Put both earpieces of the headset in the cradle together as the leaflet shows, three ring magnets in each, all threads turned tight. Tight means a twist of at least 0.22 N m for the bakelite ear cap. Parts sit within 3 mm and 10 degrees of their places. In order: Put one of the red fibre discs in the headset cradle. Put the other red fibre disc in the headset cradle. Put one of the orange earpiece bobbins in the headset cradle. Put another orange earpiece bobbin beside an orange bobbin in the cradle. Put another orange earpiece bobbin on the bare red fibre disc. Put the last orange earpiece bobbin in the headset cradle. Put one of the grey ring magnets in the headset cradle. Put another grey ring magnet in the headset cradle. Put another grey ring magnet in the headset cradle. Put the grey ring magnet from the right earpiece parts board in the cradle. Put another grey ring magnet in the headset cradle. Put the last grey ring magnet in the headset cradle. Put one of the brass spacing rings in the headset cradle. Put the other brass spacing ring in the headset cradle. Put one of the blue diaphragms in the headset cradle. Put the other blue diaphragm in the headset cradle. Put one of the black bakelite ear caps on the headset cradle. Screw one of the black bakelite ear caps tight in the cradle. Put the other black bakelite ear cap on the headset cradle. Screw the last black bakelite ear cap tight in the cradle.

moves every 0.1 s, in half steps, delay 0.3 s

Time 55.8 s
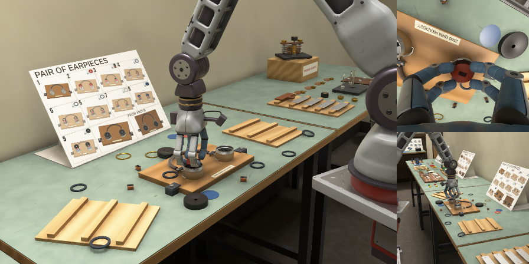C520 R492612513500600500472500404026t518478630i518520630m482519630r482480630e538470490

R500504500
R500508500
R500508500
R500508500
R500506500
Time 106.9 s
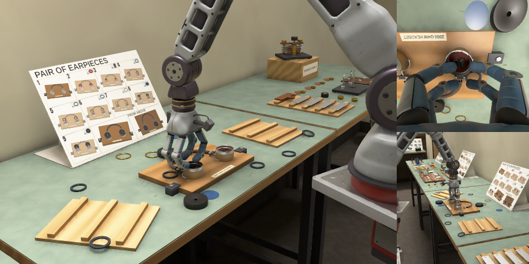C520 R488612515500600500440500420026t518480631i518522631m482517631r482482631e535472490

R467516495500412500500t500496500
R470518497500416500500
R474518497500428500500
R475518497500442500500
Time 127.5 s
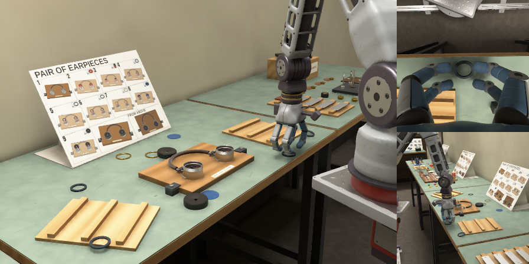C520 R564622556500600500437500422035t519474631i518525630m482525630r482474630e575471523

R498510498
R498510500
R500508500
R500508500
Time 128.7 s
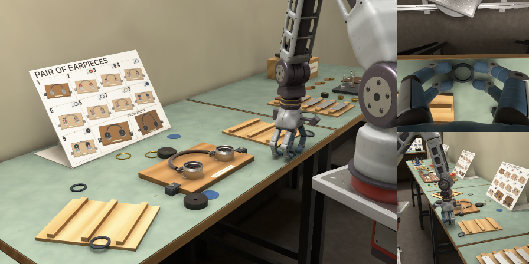C520 R563626556500600500437500422035t519474630i518525630m482525630r482474630e573474526

Rt500501500m500499500r500501500
Rt500504500i500496500m500496500r500504500
Rt500505500i500495500m500495500r500505500
Rm500495500r500505500
Rt500503500i500495500m500495500r500505500
hold
Rt500498500i500499500m500499500r500501500
Rt500499499i500497499m500497499r500502499
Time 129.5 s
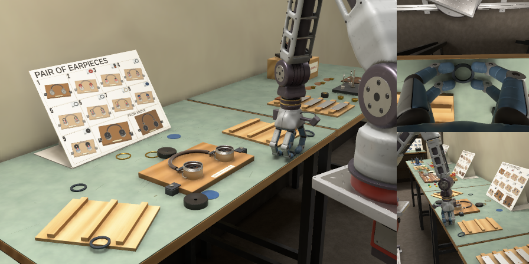C520 R563626556500600500437500422027t519479630i518522630m482521630r482478630e573474526

hold
hold
R498494500m500498499
R490488499
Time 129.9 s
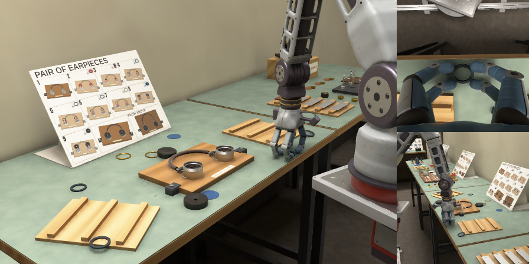C520 R563626556500600500437500422027t519478630i518520631m482520631r482480631e573474526

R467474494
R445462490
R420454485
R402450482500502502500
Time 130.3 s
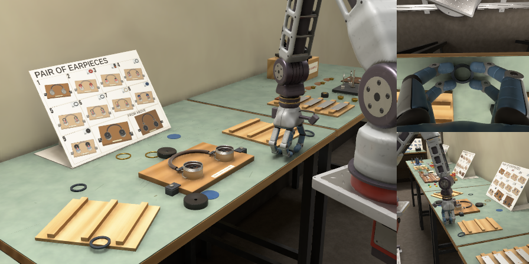C520 R560623555500600500437500422026t519478630i518520631m482519630r482480631e572472523

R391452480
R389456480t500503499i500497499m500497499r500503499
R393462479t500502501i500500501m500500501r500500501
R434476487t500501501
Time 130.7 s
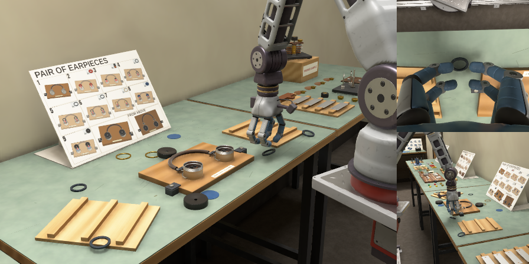C520 R540612552500600500436500423025t519478630i518518630m482518630r482482630e564467512

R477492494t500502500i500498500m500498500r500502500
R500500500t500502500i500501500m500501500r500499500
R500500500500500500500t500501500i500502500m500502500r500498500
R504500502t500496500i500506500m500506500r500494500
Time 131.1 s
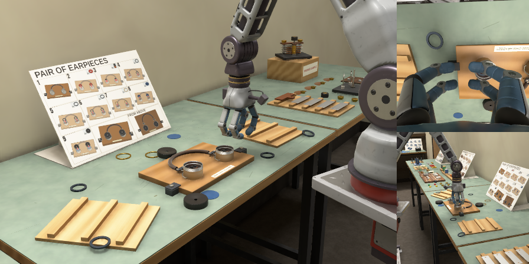C520 R525607549500600500436500423022t519480631i518517631m482517630r482482631e558466507

R510500503t500493500i500508500m500508500r500492500
R529510507500490500500
R547522511500478500500
R560534514500462500500
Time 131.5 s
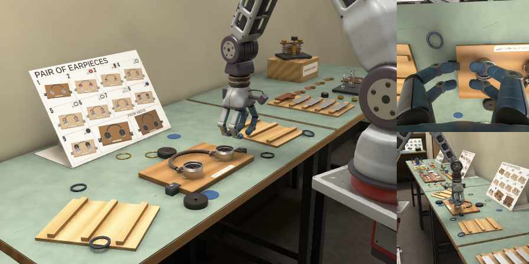C520 R526607549500600500436500423028t519478630i518522630m482521630r482478630e559466507

R562538513500446500500
R558540514500446500500
R550538513500454500500
R539532508500468498500
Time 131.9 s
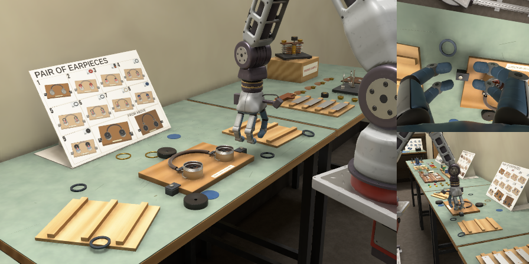C520 R536612551500600500454500411035t519474630i518525630m482525630r482474630e561467511

R527526505500484498500
R514518502500494500500
R506510501
hold
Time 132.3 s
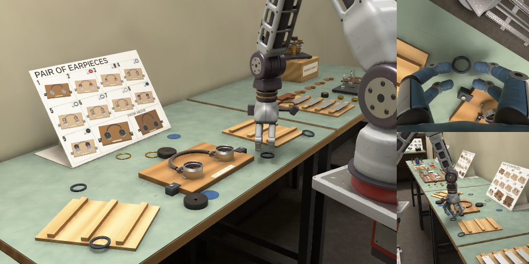C520 R546621553500600499483499401036t519474630i518526630m482525630r482474630e565472519

hold
hold
hold
hold
R498502500
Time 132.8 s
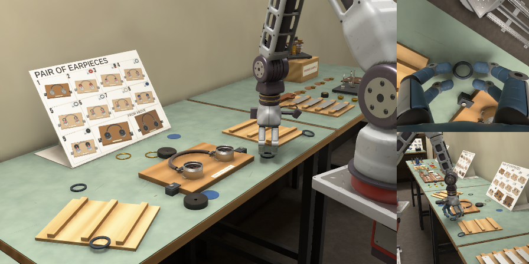C520 R547622554500600500484500401036t519474630i518526630m482525630r482474630e565473521

R498504500
R496508500
R496508500
R498510500
R500508500
R500508500
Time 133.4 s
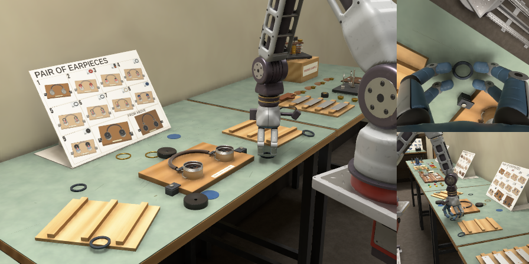C520 R547623554500600500484500401036t519474630i518526630m482525630r482474630e564473521

R500510500
R500510500
R500508500
R500500500
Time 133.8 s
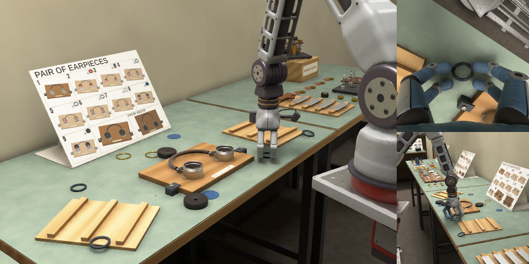C520 R547625554500600500484500401036t519474630i518526630m482525630r482474630e563475523

Rm500501501r500500501
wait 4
Rt500501500i500499500m500499500r500501500
Rt500505500i500496500m500496500r500504500
Ri500495500m500495500r500505500
Rm500495500r500505500
Rt500502500i500495500m500495500r500505500
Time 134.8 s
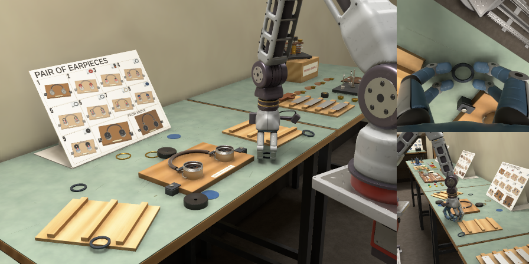C520 R547626554500600500484500401035t519474630i518526630m482526631r482474631e563475523

Rt500502500
Rt500498500i500499500m500499500r500501500
Rt500500499i500497498m500497498r500503498
hold
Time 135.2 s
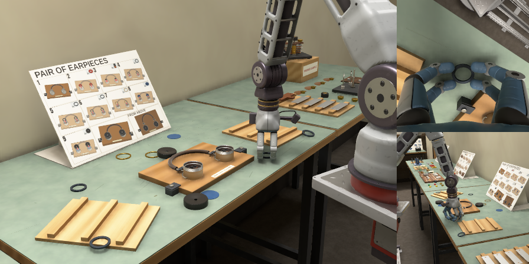C520 R547626554500600500484500401026t519479631i518521631m482520631r482480631e563475523

hold
Rr500503499
Ri500498499
hold
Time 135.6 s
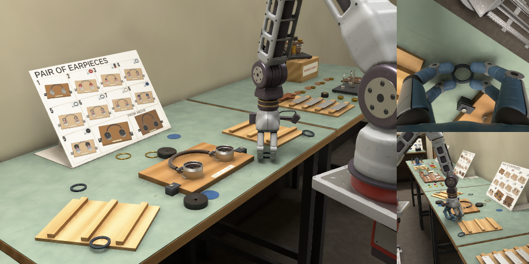C520 R547626554500600500484500401026t519478630i518520630m482520630r482480630e563475523

hold
R500494500
R498486498
R483466496500506500500m500498499
R465444494500514500500
R440434488500528500500
R419436481500540500500
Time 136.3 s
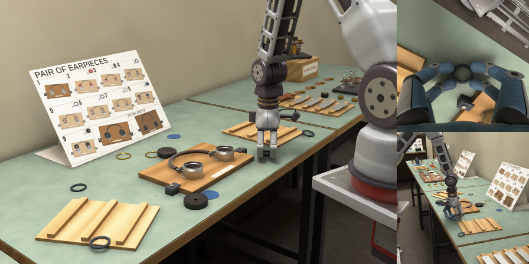C520 R545622553500600500482500402026t519478630i518520630m482520630r482479631e563473520

R405446476500546500500
R403456476500548500500
R409468478500540500500
R421480478500530500500
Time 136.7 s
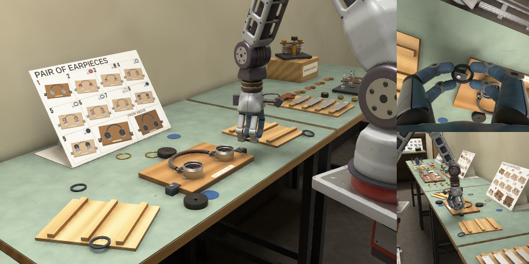C520 R529609550500600500457500410026t519478630i518520630m482520630r482480631e560467508

R442494482500518500500
R462502488
R483504492498502502500
R496504496
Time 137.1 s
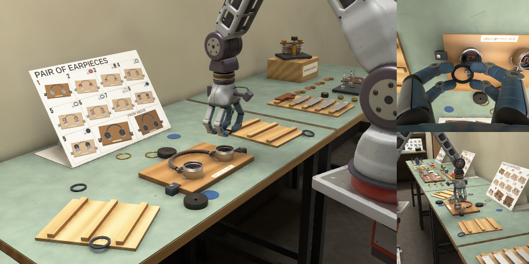C520 R513604546501600501438501422026t519478630i518520630m482520630r482480631e554467504

R500502500
hold
hold
hold
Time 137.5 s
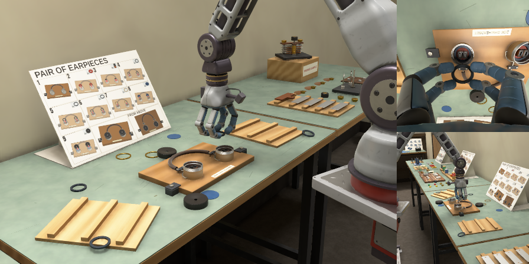C520 R510605544500600500436500423026t519478630i518520630m482520630r482480631e551468503

hold
R504502498
R508506495
R515514488
R520520482
R518526484
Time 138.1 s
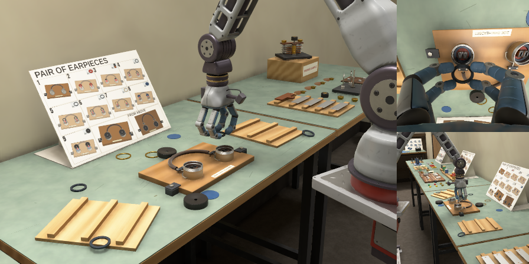C520 R511605544500600500436500423026t519478630i518520630m482520630r482480631e551468503

R513532489
R508528495
R504520498
R500510500
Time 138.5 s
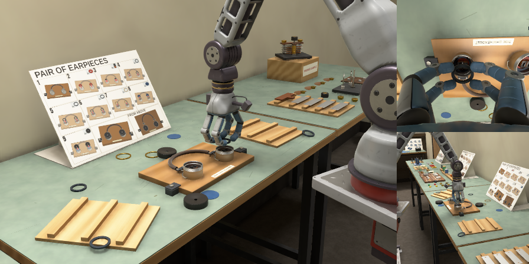C520 R514610541500600500436500423026t519478630i518520630m482520630r482480631e551468504

R500504500m500498500
hold
Ri500499500
Rm500499500r500501500
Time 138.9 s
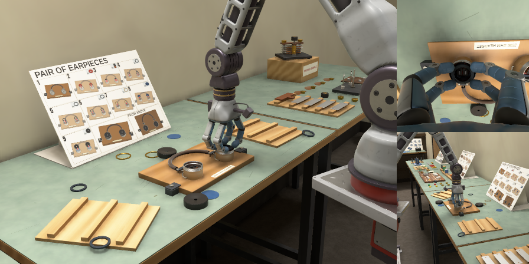C520 R515614540500600500436500423026t519478630i518520630m482520630r482480631e549470506

Rt500499500i500501500m500500499r500499500
Rm500501500
Rt500498500i500502500m500502500r500498500
Rt500498500r500498500
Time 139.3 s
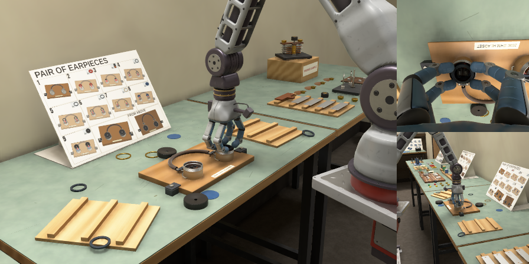C520 R515614540500600500436500423026t519478630i518520630m482520631r482480631e549470506

Rt500498500i500503500m500503500r500497500
Ri500502500
hold
hold
hold
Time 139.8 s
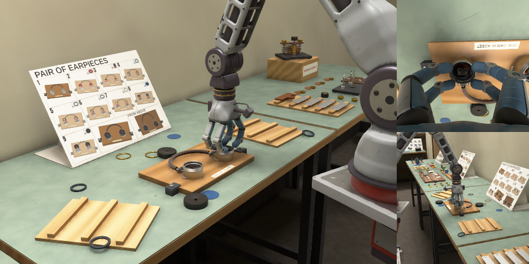C520 R515614540500600500436500423032t519476630i518524630m482523630r482477630e549470506

hold
R502494502t500497500i500503500m500502500r500497500
R507486505m500504500r500496500
R528474521502502500500i500503500r500497500
R555470540502502502500
R581474560502504504500
R598486572505506506500
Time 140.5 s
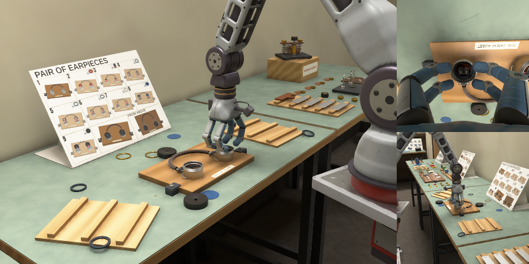C520 R515612541500600500436500423036t519473630i518526630m482525630r482474631e550469505

R607496579507508505500
R609504581507508505500t500500501
R609510581507508507500
R609512581509508507500
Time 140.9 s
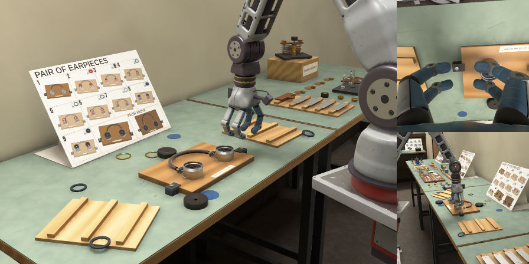C520 R534607555496600503434500425039t519473630i518527630m482527630r482473631e566465510

R607516579509510507500
R607520579507510507500
R605524577507508505500
R599526574507506505500
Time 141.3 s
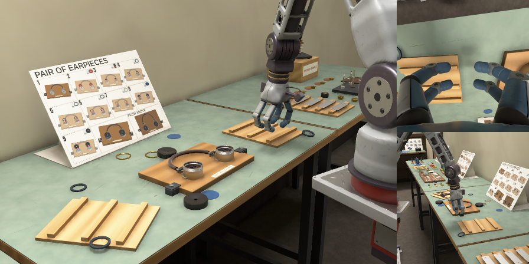C520 R555609570492599508430500429039t519473631i518527630m482527630r482473631e576467518

R583528563504506504500
R566528553504504502500
R542524536502502502500
R524518521
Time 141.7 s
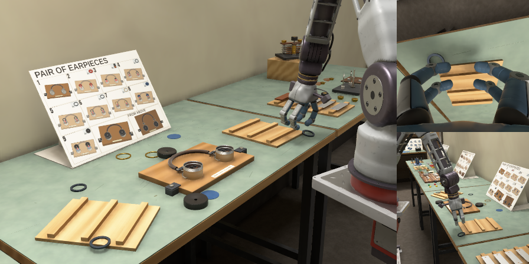C520 R580614589486598513425498434039t519473631i518527630m482527630r482473631e593475530

R509512511
R502506504
hold
hold
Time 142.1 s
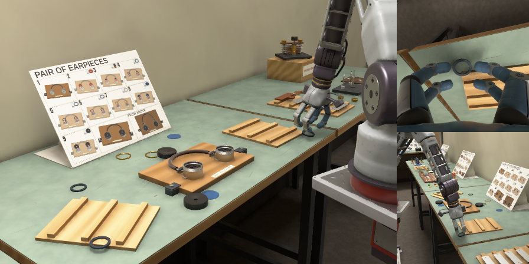C520 R588619596485598514424498435039t519473631i518527630m482527630r482473631e597479535

R500500500
hold
hold
R500502500502494500500
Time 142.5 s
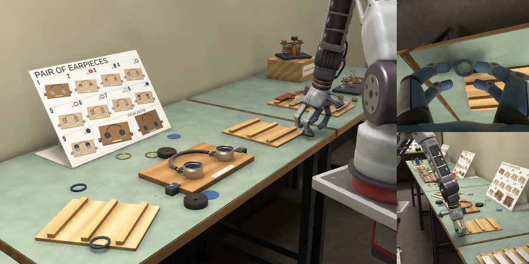C520 R588620596486598514424498435039t519473631i518527630m482527630r482473631e597479535

R498506498504486500500
R496510496504486500500
R496510498502492500500
R496508500
R498508500
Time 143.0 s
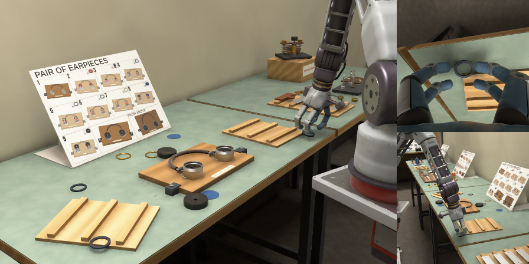C520 R587621596485598515429500429039t519473631i518527630m482527630r482473631e597480536

R498508500
R498510502
R498510502
R498510500
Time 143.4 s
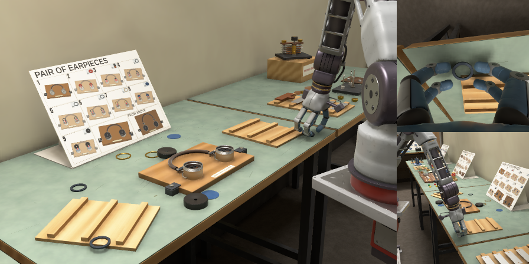C520 R587622595485598515430500429039t519473631i518527630m482527630r482473631e597481536

R498508500
R498508502
R500500500
Ri500501501
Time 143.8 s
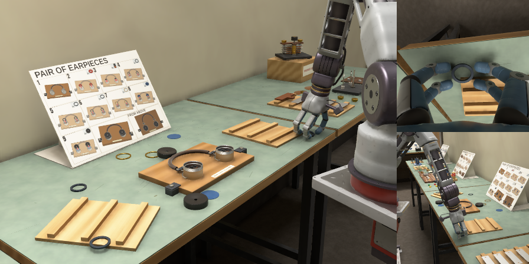C520 R586625596485598515430500428038t519473631i518527630m482527630r482473631e596482538

hold
hold
hold
hold
Rt500502500i500498500m500498500r500502500
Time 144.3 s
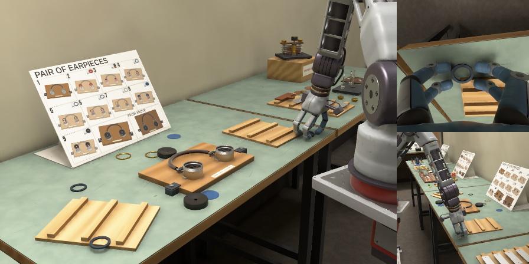C520 R587624596485598515430500429039t519473631i518527630m482527630r482473631e596482538

Rt500506500i500495500m500495500r500506500
Rt500509500i500491500m500492500r500509500
Rt500510500i500489500m500489500r500511500
Rt500499499i500498499m500498499r500502499
Rt500498499i500499499m500498499r500501499
Rr500501498
hold
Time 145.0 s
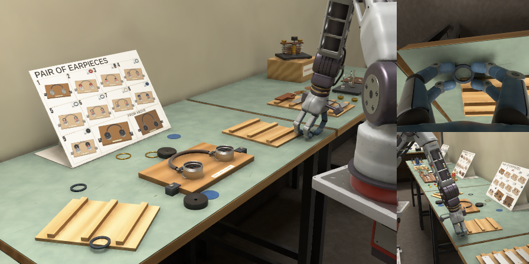C520 R586624596485598515430500429024t519480631i518521631m482521631r482480631e596482538

hold
hold
hold
hold
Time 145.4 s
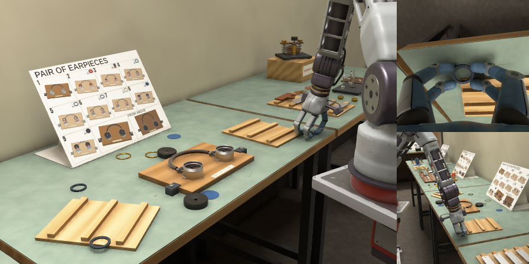C520 R586625596485598515430500429026t519478630i518520630m482520630r482480630e596482538

R498494496
R493488491
R473478477
R452468461498500498500
R427464443498498496500
R412466433498498496500
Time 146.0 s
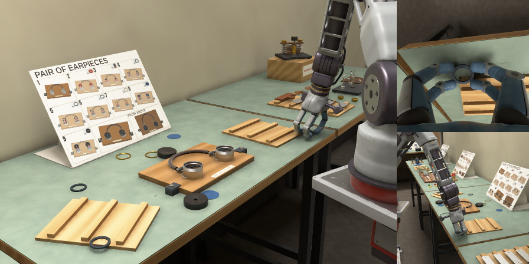C520 R585623594485598515430500429026t519478630i518520630m482520630r482480630e595480536

R403468426496498496500
R403470426496498496500
R401474426496496496500
R401476426493496495500
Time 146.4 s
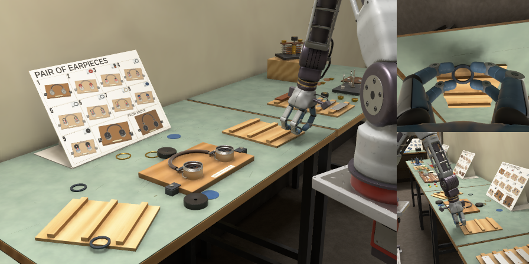C520 R569615582487598514431501428026t519478630i518520630m482520630r482480630e583471525

R401476426493496495500
R399478426493498495500
R399480424493498495500
R399480426494496497500
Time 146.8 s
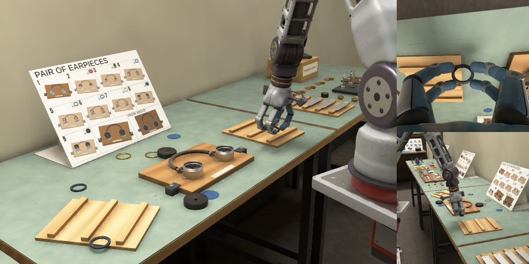C520 R548610565491599510433501426026t519478630i518520630m482520630r482480630e571466514

R401482426494496497500
R401486424493498495500
R399486422493498495500
R401488424496496496500
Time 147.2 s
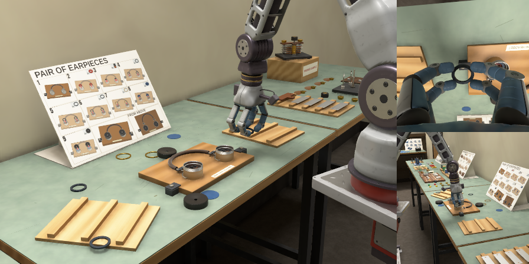C520 R529606551494600506434501425026t519478630i518520630m482520630r482480630e563464506

R405492426496498498500
R410496427496498498500
R422502434496498498500
R440506446
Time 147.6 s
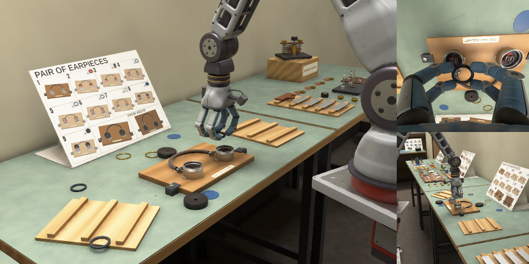C520 R507603535498600503436501423026t519478630i518520630m482520630r482480630e552464496

R462512462496500500500
R479512476498500500500
R493510489
R498506496
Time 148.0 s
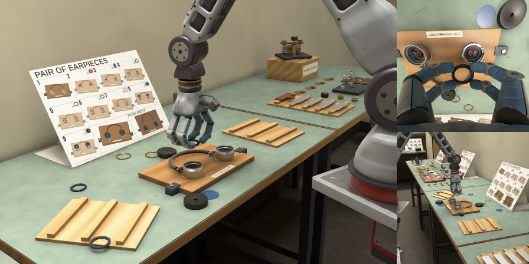C520 R491603520500600501437501423026t519478630i518520630m482520630r482480630e542467490

hold
hold
hold
hold
